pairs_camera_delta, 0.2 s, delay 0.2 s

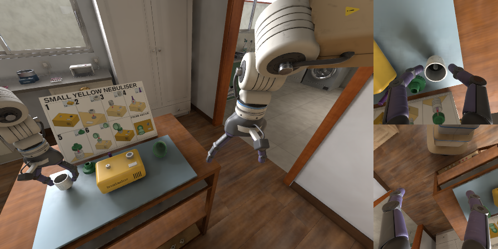R 137 96 398, 0 82 58, -100 0 0, 126, tips 0 -74 146, 0 74 147. L -446 199 509, 0 82 57, -97 14 -21, 52, tips 0 34 146, 0 -34 147. Base. Camera 511, 0 -82 -58

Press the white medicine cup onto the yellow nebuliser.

R: position x=+0 y=+0 z=+0 | L: position x=+0 y=+3 z=+2 rotation rx=+0.1 ry=+0.0 rz=+0.0 grip=-26 thumb thumb_x=+0 thumb_y=-8 thumb_z=+0 index index_x=+0 index_y=+9 index_z=+0 | base forward=+0 left=+0 turn_left=+0.0
